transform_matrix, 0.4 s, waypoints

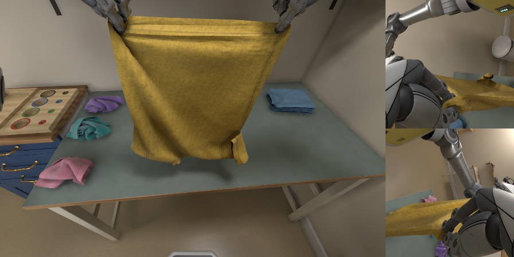R 465 -157 1281, 47 26 -84, -47 88 1, 0, tips 20 60 129, 28 66 138, 6 46 130, -11 51 131. L 464 132 1279, 47 -26 -84, 49 87 0, 0, tips 19 -53 131, 26 -63 137, 6 -58 135, -12 -52 131. Base. Head 0 46. Camera 144 0 1346, 69 0 -72, 0 -100 0
right matrix: -0.746 -0.471 0.470 0.465 -0.396 0.882 0.256 -0.157 -0.536 0.005 -0.844 1.281; gripper: 0.000; thumb: 0.020 0.060 0.129; index: 0.028 0.066 0.138; middle: 0.006 0.046 0.130; ring: -0.011 0.051 0.131
left matrix: -0.735 0.486 0.473 0.464 0.408 0.874 -0.263 0.132 -0.541 -0.001 -0.841 1.279; gripper: 0.000; thumb: 0.019 -0.053 0.131; index: 0.026 -0.063 0.137; middle: 0.006 -0.058 0.135; ring: -0.012 -0.052 0.131
base: 0.000 0.000 0.000
head: 0.001 0.801

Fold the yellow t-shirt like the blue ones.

right matrix: -0.743 -0.472 0.475 0.458 -0.397 0.882 0.256 -0.158 -0.540 0.002 -0.842 1.284; thumb: 0.023 0.081 0.116; index: 0.020 0.035 0.125; middle: 0.006 0.046 0.129; ring: -0.011 0.052 0.132
left matrix: -0.732 0.485 0.477 0.457 0.408 0.874 -0.262 0.133 -0.545 0.003 -0.839 1.282; thumb: 0.022 -0.080 0.115; index: 0.020 -0.035 0.124; middle: 0.006 -0.048 0.130; ring: -0.012 -0.052 0.132
base: -0.100 0.000 -0.001
